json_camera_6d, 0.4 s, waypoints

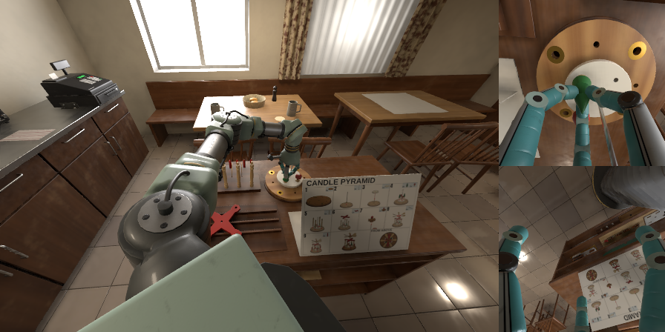R 428 239 151, 0 75 66, -56 -55 62, 142, tips 0 -82 147, 71 41 147, -71 41 147. L 182 38 806, 3 74 67, -61 -52 59, 11, tips 0 14 146, 12 -7 146, -12 -6 146. Base. Head 56 41. Camera 671, 0 -75 -66
{"right": {"position": [0.428, 0.239, 0.151], "rotation": [-0.830, 0.370, -0.417, -0.558, -0.548, 0.623], "gripper": 0.142, "thumb": [0.000, -0.082, 0.147], "index": [0.071, 0.041, 0.147], "middle": [-0.071, 0.041, 0.147]}, "left": {"position": [0.182, 0.038, 0.806], "rotation": [-0.788, 0.431, -0.439, -0.615, -0.519, 0.594], "gripper": 0.011, "thumb": [0.000, 0.014, 0.146], "index": [0.012, -0.007, 0.146], "middle": [-0.012, -0.006, 0.146]}, "base": [0.000, 0.000, 0.000], "head": [0.980, 0.721]}

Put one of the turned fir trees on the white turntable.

{"right": {"position": [0.427, 0.238, 0.151], "rotation": [-0.830, 0.370, -0.416, -0.557, -0.549, 0.623], "gripper": 0.142, "thumb": [0.000, -0.082, 0.147], "index": [0.071, 0.041, 0.147], "middle": [-0.071, 0.041, 0.147]}, "left": {"position": [0.183, 0.041, 0.807], "rotation": [-0.788, 0.431, -0.439, -0.615, -0.519, 0.594], "gripper": 0.013, "thumb": [0.000, 0.016, 0.146], "index": [0.013, -0.008, 0.146], "middle": [-0.014, -0.007, 0.146]}, "base": [0.000, 0.001, -0.001], "head": [0.977, 0.721]}
